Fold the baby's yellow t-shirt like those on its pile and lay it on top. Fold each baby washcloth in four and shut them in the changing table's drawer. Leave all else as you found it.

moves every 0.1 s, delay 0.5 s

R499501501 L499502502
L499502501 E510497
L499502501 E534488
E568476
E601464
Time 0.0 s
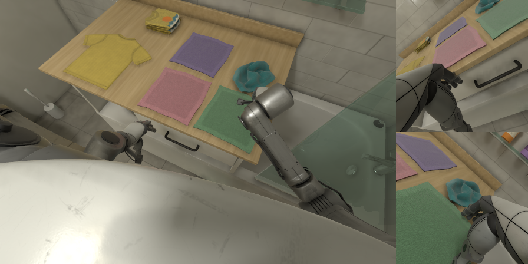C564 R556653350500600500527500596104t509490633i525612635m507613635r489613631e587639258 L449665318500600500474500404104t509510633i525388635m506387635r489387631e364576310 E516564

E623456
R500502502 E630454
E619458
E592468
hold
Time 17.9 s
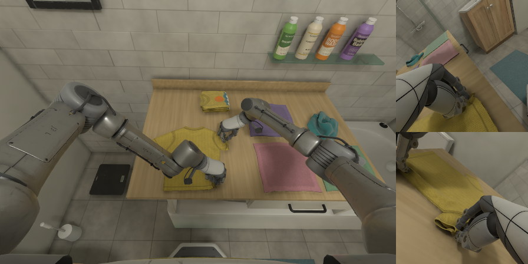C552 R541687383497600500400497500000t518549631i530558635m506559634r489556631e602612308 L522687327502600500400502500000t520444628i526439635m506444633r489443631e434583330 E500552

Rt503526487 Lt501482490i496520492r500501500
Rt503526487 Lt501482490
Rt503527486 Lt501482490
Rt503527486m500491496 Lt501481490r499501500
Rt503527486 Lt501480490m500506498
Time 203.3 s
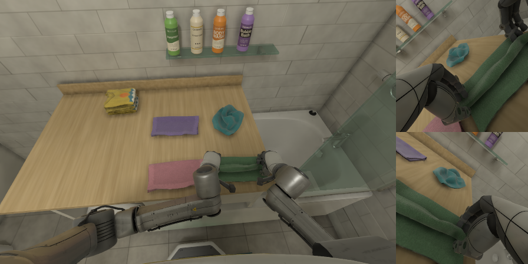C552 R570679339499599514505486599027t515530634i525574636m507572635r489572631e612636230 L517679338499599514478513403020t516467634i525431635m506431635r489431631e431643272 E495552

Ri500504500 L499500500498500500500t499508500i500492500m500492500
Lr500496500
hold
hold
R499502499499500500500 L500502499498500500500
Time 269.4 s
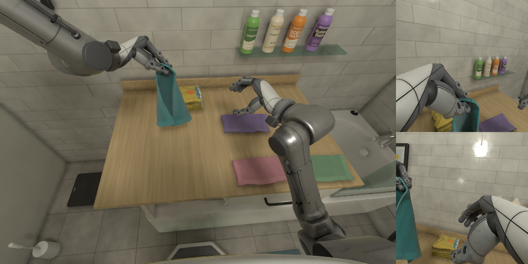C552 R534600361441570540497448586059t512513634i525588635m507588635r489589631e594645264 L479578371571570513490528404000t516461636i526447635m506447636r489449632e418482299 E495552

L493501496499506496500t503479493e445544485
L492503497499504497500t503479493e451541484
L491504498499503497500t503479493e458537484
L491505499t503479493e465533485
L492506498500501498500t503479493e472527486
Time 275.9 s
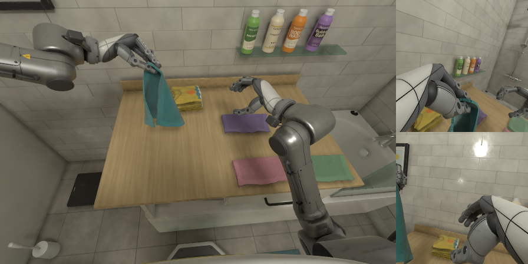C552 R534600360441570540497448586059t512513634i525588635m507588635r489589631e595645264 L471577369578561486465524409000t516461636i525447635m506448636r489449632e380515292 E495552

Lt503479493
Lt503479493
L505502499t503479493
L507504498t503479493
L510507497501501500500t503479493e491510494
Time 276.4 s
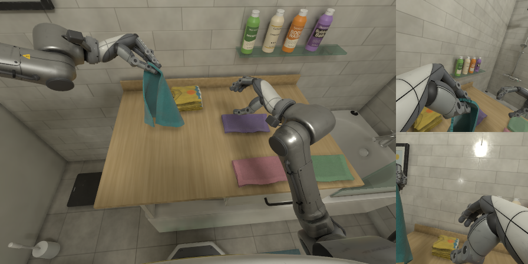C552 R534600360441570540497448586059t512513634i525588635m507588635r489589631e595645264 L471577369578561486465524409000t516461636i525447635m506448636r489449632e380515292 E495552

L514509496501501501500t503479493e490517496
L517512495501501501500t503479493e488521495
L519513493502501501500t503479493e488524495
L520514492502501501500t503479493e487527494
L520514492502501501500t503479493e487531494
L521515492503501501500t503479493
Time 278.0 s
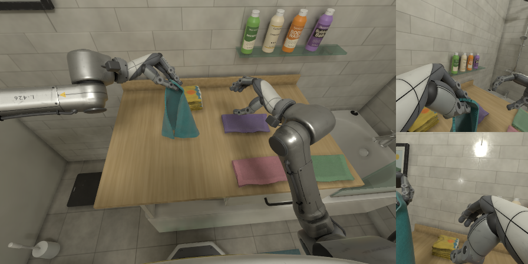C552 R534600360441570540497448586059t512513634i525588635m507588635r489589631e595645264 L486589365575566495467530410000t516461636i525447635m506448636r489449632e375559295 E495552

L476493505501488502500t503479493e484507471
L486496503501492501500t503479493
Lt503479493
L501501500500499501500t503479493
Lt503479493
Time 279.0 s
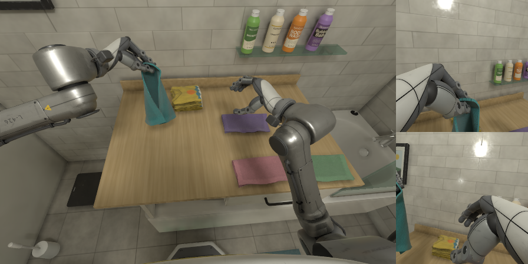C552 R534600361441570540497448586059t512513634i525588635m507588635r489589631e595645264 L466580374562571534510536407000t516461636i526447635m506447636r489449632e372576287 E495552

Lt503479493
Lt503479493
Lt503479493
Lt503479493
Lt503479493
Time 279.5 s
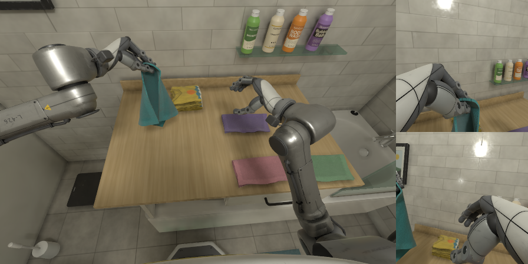C552 R534600361441570540497448586059t512513634i525588635m507588635r489589631e595645264 L466580374562571534509536407000t516461636i526447635m506447636r489449632e372576287 E495552

Lt503479493
Lt503479493
Lt503479493
Lt503479493
Lt503479493
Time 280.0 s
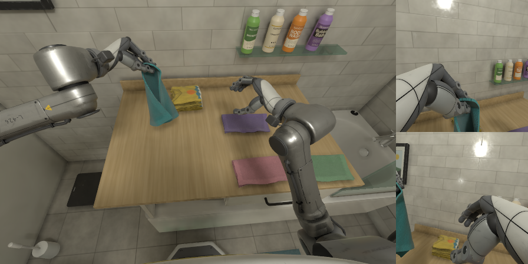C552 R534600361441570540497448586059t512513634i525588635m507588635r489589631e595645264 L466580375562571534509536407000t516461636i526447635m506447636r489449632e372576287 E495552

Lt503479493
Lt503479493
Lt503479493
Lt503479493
Lt503479493
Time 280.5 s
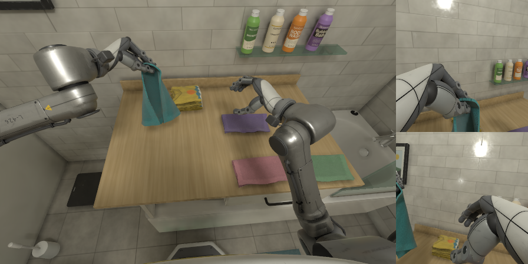C552 R534600361441570540497448586059t512513634i525589635m507588635r489589631e595645264 L466580375562571534509536407000t516461636i526447635m506447636r489449632e372576287 E495552

Lt503479493
Lt503479493
Lt503479493
Lt503479493
Lt503479493
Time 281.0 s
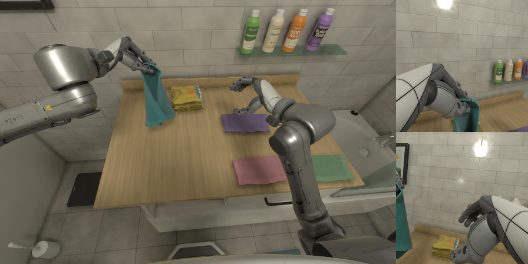C552 R534600361441570540497448586059t512513634i525588635m507588635r489589631e595645264 L466580375562571534509536407000t516461636i526447635m506447636r489449632e372576287 E495552

Lt503479493
Lt503479493
Lt503479493
Lt503479493
Lt503479493
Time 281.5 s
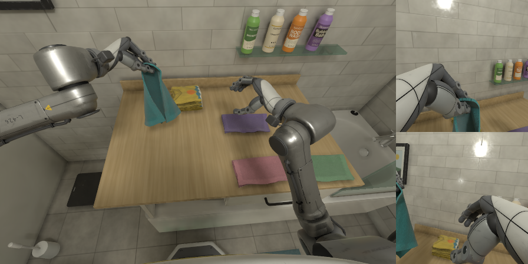C552 R534600361441570540497448586059t512513634i525588635m507588635r489589631e595645264 L466580375562571534509536407000t516461636i526447635m506447636r489449632e372576287 E495552

Lt503479493
Lt503479493
Lt503479493
Lt503479493
Lt503479493
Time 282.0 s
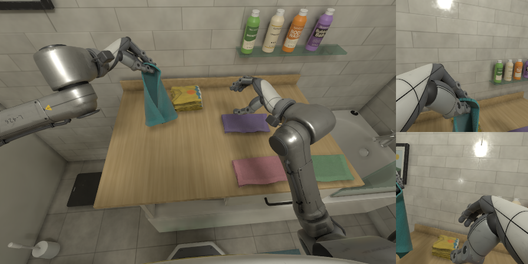C552 R534600361441570540497448586059t512513634i525588635m507588635r489589631e595645264 L466580375562571534509536407000t516461636i526447635m506447636r489449632e372576287 E495552

Lt503479493
Lt503479493
Lt503479493
Lt503479493
Lt503479493
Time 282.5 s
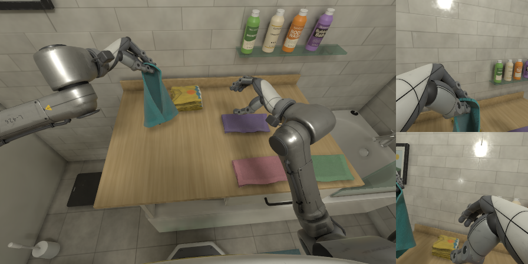C552 R534600361441570540497448586059t512513634i525588635m507588635r489589631e595645264 L466580375562571534509536407000t516461636i526447635m506447636r489449632e372576287 E495552

Lt503479493
Lt503479493
Lt503479493
Lt503479493
Lt503479493
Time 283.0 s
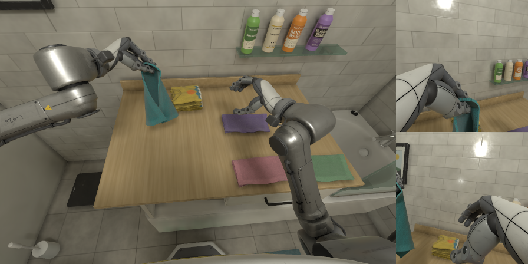C552 R534600361441570540497448586059t512513634i525588635m507588635r489589631e595645264 L466580375562571534509536407000t516461636i526447635m506447636r489449632e372576287 E495552

Lt503479493
Lt503479493
Lt503479493
Lt503479493
Lt503479493
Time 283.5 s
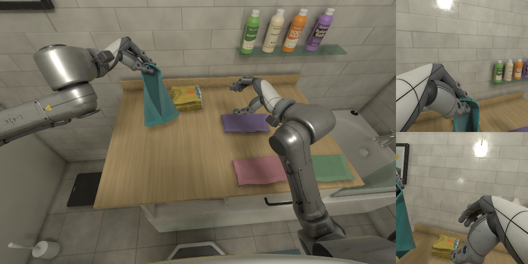C552 R534600361441570540497448586059t512513634i525589635m507588635r489589631e595645264 L466580375562571534509536407000t516461636i526447635m506447636r489449632e372576287 E495552

Lt503479493
Lt503479493
Lt503479493
Lt503479493
Lt503479493
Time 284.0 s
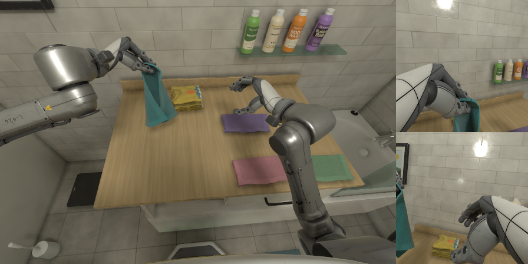C552 R534600361441570540497448586059t512513634i525589635m507588635r489589631e595645264 L466580375562571534509536407000t516461636i526447635m506447636r489449632e372576287 E495552

Lt503479493
Lt503479493
Lt503479493
Lt503479493
Lt503479493
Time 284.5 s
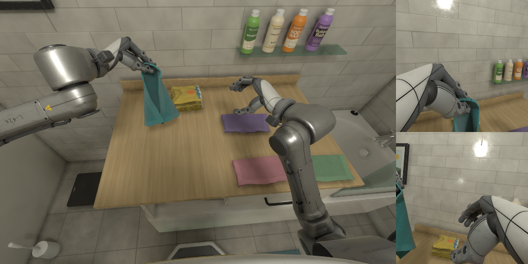C552 R534600361441570540497448586059t512513634i525588635m507588635r489589631e595645264 L466580375562571534509536407000t516461636i526447635m506447636r489449632e372576287 E495552

Lt503479493
Lt503479493
Lt503479493
Lt503479493
Lt503479493
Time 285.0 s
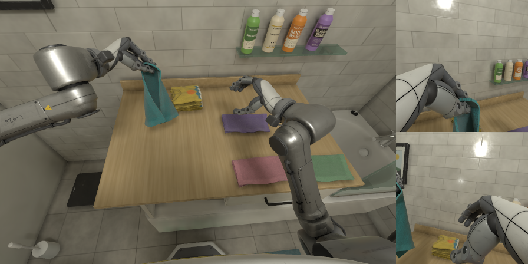C552 R534600361441570540497448586059t512513634i525588635m507588635r489589631e595645264 L466580375562571534509536407000t516461636i526447635m506447636r489449632e372576287 E495552

Lt503479493
Lt503479493
Lt503479493
Lt503479493
Lt503479493
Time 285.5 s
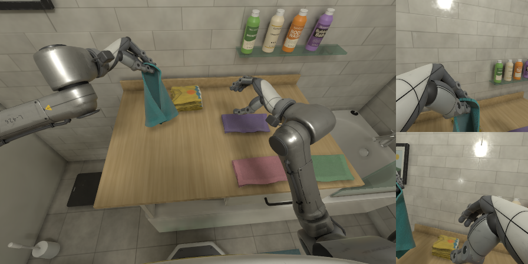C552 R534600361441570540497448586059t512513634i525589635m507588635r489589631e595645264 L466580375562571534509536407000t516461636i526447635m506447636r489449632e372576287 E495552

Lt503479493
Lt503479493
Lt503479493
Lt503479493
Lt503479493
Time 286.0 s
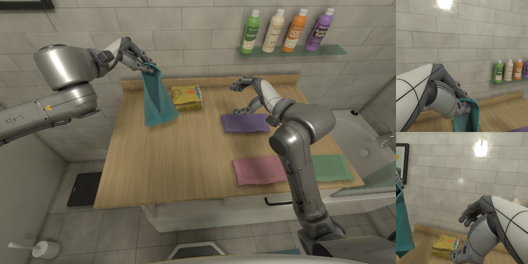C552 R534600361441570540497448586059t512513634i525588635m507588635r489589631e595645264 L466580375562571534509536407000t516461636i526447635m506447636r489449632e372576287 E495552

Lt503479493
Lt503479493
Lt503479493
Lt503479493
Lt503479493
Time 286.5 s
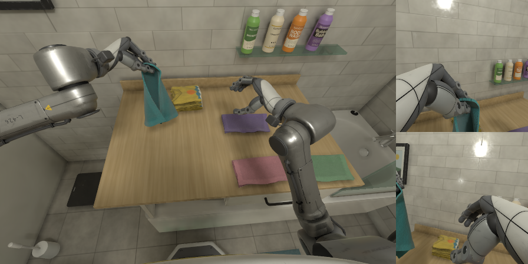C552 R534600361441570540497448586059t512513634i525588635m507588635r489589631e595645264 L466580375562571534509536407000t516461636i526447635m506447636r489449632e372576287 E495552

Lt503479493
Lt503479493
Lt503479493
Lt503479493
Lt503479493
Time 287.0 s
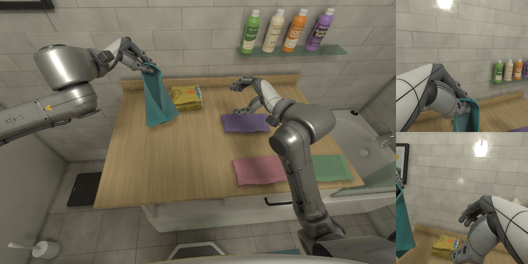C552 R534600361441570540497448586059t512513634i525588635m507588635r489589631e595645264 L466580375562571534509536407000t516461636i526447635m506447636r489449632e372576287 E495552

R501504500499500502500t500501500i500499500r500499500 Lt503479493
R497508499498500505500 Lt503479493
R492511498496501508500t500502500m500499500e470506500 Lt503479493
R489513497495501510500t500506500i500497500m500498500r500499500e474506498 L502501499t503479493
R487514497495501512500t500502500i500498500r500498500e478505497 Lt503479493
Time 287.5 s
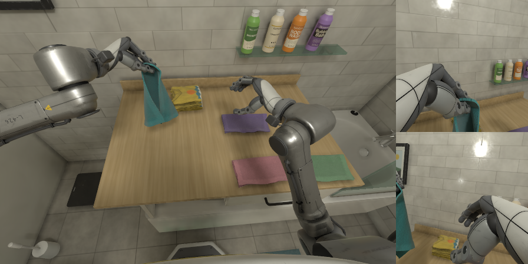C552 R534600361441570540497448586059t512513634i525588635m507588635r489589631e595645264 L466580375562571534509536407000t516461636i526447635m506447636r489449632e372576287 E495552

R485517498494501513500t500503500i500498500e478506496 Lt503479493
R483517498494502514500t500499500r500499500e475506495 Lt503479493
R481518497494502514500t500501500i500499500m500499500r500498500e471507493 Lt503479493
R479518496494501515500t500506499i500496500m500498500r500497500e470507493 Lt503479493
R477518496493501515500t500501500i500498500m500498500r500498500e472506495 Lt503479493
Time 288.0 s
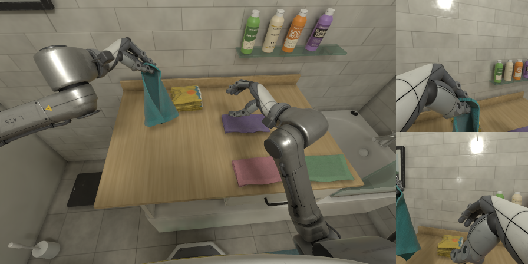C552 R530603360435566538503452588056t513515634i525587635m507588635r489588631e592646261 L466580374562571534509536407000t516461636i526447635m506447636r489449632e372577286 E495552

R475518496493500515500t500503500i500498500r500498500e477504499 Lt503479493
R474518497491498513500t500498500m500498500e485502507 Lt503479493
R474518498490496512500t500501500i500498500m500497500r500498500e486501513 Lt503479493
R474517499490495511500t500503500m500499500r500498500e484501516 Lt503479493
R474516498491495510500t500500501i500499500m500499500r500499500e481502516 Lt503479493
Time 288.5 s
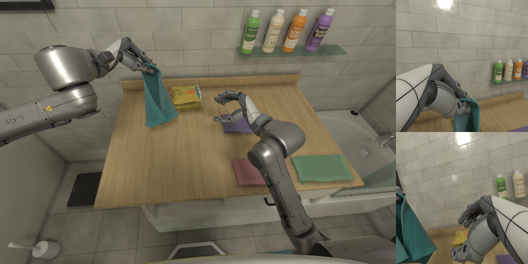C552 R519610358421552533515464592050t513519634i525584635m507586635r489585631e589648253 L466580374562571534509536407000t516461636i526447635m506447636r489449632e372577287 E495552

R474515498491495509500t500501500i500499500m500499500r500498500e476503515 Lt503479493
R475514498491495509500t500505499i500496500m500497500r500498500e476502515 Lt503479493
R476512498493496508500t500501500i500499500e479501516 Lt503479493
R482510498494497506500e481501515 Lt503479493
R491507499i500501500e480502511 Lt503479493
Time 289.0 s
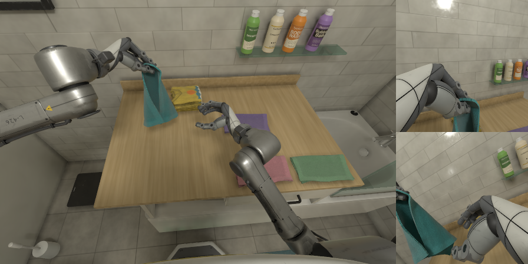C552 R505618357410537523518483597045t514521634i525581635m506582635r489583631e590648253 L466580375562571534509536407000t516461636i526447635m506447636r489449632e372577287 E495552

Lt503479493
Lt503479493
Lt503479493
R503501499500500501500 Lt503479493
Lt503479493
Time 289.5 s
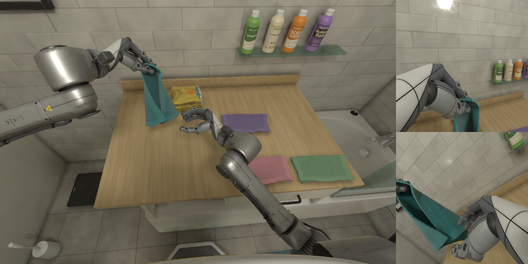C552 R491623356404527512512499599041t514522634i525579635m506580635r489580631e589647258 L466580374562571534509536407000t516461636i526447635m506447636r489449632e372577287 E495552

Lt503479493
Lt503479493
Lt503479493
Lt503479493
Lt503479493
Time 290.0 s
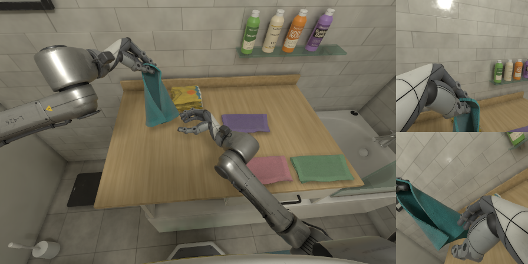C552 R490624356404526511511500599042t514522635i525580635m506580635r489580631e589647259 L466580374562571534509536407000t516461636i526447635m506447636r489449632e372577287 E495552

Lt503479493
Lt503479493
Lt503479493
Lt503479493
Lt503479493
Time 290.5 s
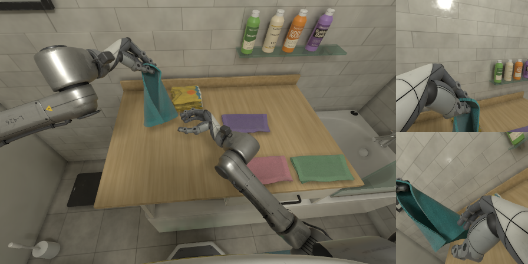C552 R491624355404525511511500599042t514522635i525580635m506580635r489580631e590647259 L466580374562571534509536407000t516461636i526447635m506447636r489449632e372577287 E495552

Lt503479493
Lt503479493
Lt503479493
Lt503479493
Lt503479493
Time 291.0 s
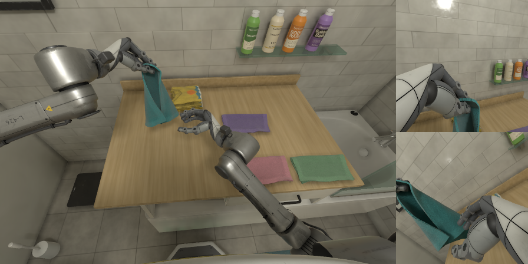C552 R491624355404525511511500599042t514522635i525580635m506580635r489580631e590647259 L466580374562571534509536407000t516461636i526447635m506447636r489449632e372577287 E495552

Lt503479493
Lt503479493
Lt503479493
Lt503479493
Lt503479493
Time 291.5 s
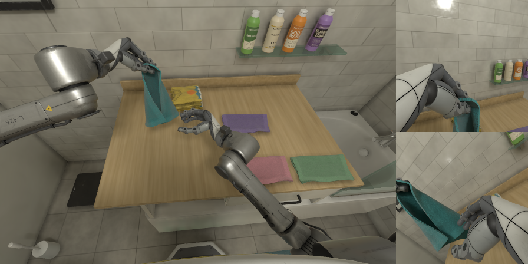C552 R490624355404525511511500599042t514522635i525580635m506580635r489580631e590647259 L466580374562571534509536407000t516461636i526447635m506447636r489449632e372577287 E495552

Lt503479493
Lt503479493
Lt503479493
Lt503479493
Lt503479493
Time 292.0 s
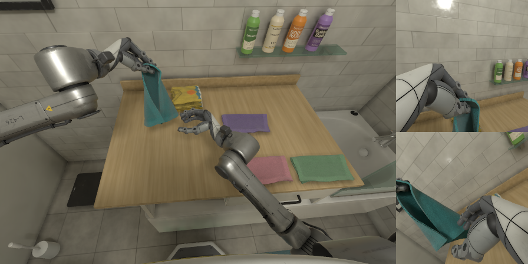C552 R490624355404525511511500599042t514522635i525580635m506580635r489580631e590647259 L466580374562571534509536407000t516461636i526447635m506447636r489449632e372577287 E495552

Lt503479493
Lt503479493
Lt503479493
Lt503479493
Lt503479493
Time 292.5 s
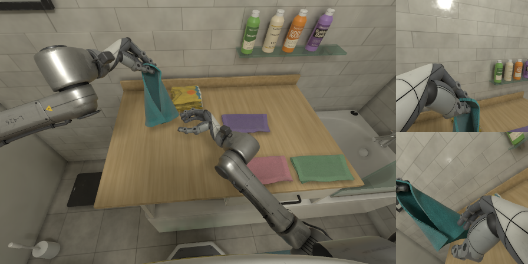C552 R491624355404525511511500599042t514522635i525580635m506580635r489580631e590647259 L466580374562571534509536407000t516461636i526447635m506447636r489449632e372577287 E495552

Lt503479493
Lt503479493
Lt503479493
Lt503479493
Lt503479493
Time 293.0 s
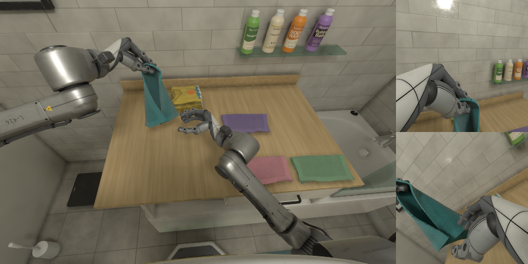C552 R491624355404525511511500599042t514522635i525580635m506580635r489580631e590647259 L466580374562571534509536407000t516461636i526447635m506447636r489449632e372577287 E495552

Lt503479493
Lt503479493
Lt503479493
R499501501 Lt503479493
R494501502500498500500 Lt503479493
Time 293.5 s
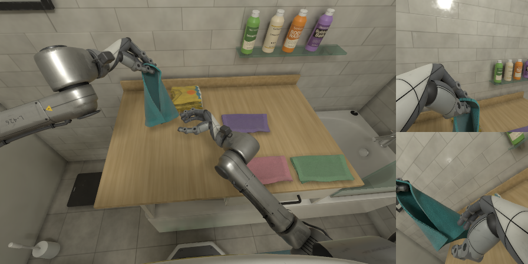C552 R490624355404525511511500599042t514522635i525580635m506580635r489580631e590647259 L466580374562571534509536407000t516461636i526447635m506447636r489449632e372577287 E495552

R488500503500497500500t500501500i500499500m500499500r500499500 Lt503479493
R485500504500497500500 Lt503479493
R483501504500496500500t500502500r500498500e474500522 Lt503479493
R482501504500496500500i500499500m500499500e480497527 Lt503479493
R481501503500496500500t500502499e480496527 Lt503479493
R481501502500497500500t500501500i500499500m500499500e474498522 Lt503479493
